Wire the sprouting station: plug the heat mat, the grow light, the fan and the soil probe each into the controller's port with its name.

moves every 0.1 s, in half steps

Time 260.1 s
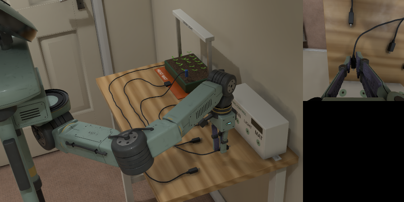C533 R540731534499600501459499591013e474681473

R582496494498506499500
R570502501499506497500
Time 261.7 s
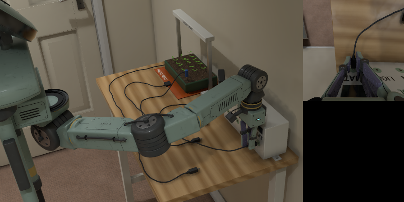C533 R561731536500600500464500593013e485681490

R515500506
R517500507
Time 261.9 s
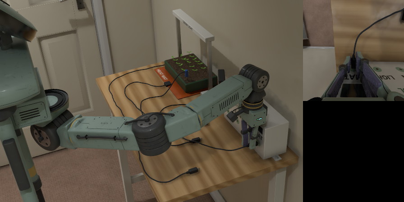C533 R562731536499600500464500593013e486681491

hold
hold
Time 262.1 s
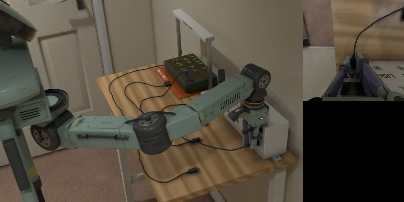C533 R563731537499600500464500593013e486682492

R502500501
R498500499
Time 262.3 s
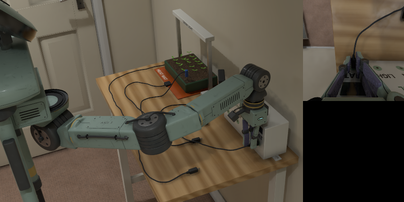C533 R563731537499600500464500593013e486681492

R496500498
hold
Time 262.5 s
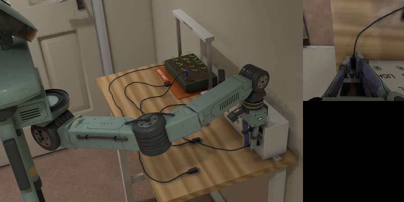C533 R563731537500600500464500593013e485681491

hold
R498500499499500502514
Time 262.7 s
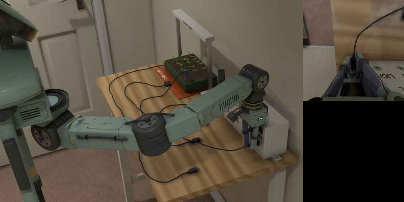C533 R563731537501600500464500593013e485681491

R498500499499500502513
hold
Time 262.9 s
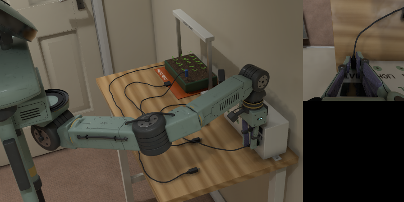C533 R563731537500600500464500593017e486681491

R498500499
hold
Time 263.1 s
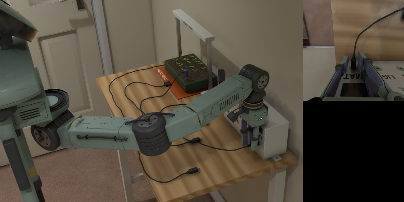C533 R563731536500600500464500593026e485681491

hold
R494488499500500500506
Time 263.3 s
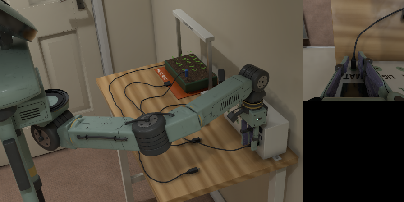C533 R562731536500600500464500593026e485681491

R484470496
R461462488500498500500
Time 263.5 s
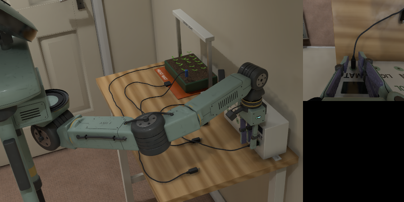C533 R561728536500600500464500593029e485680490

R434470478
R417484473
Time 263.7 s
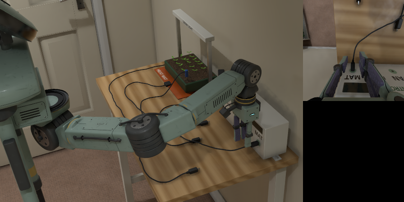C533 R554724534500600500463501593032e481678483

R409496471
R406504472502498501500
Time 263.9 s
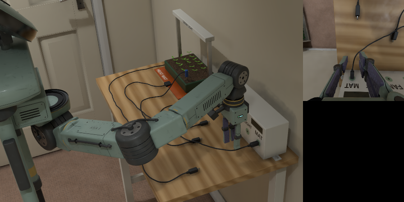C533 R545724531501600500463501593032e475677475

R406510472
R408514473501498503500
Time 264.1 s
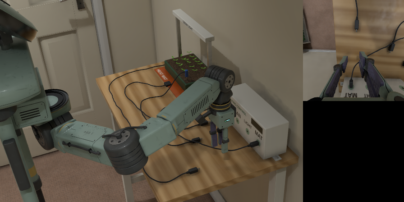C533 R535725528501600500462500593032e468677467

R408518473
R416520475501498503500
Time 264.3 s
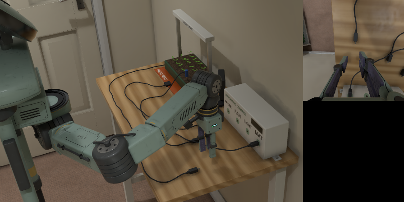C533 R525727525501600500462500592032e461678461

R426524478
R441526482
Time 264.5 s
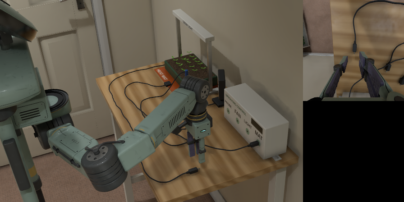C533 R516729522501600500461500592032e455680456

R461524488
R476518494
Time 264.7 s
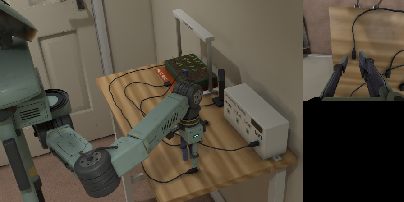C533 R512732521501600500461500592032e451681454

R492508498499498502500
R498502499
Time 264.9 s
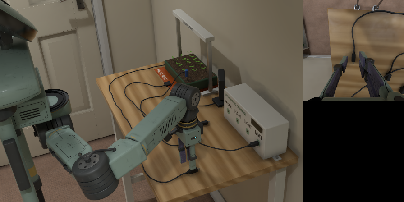C533 R511733520500600500461500592032e451682453

hold
hold
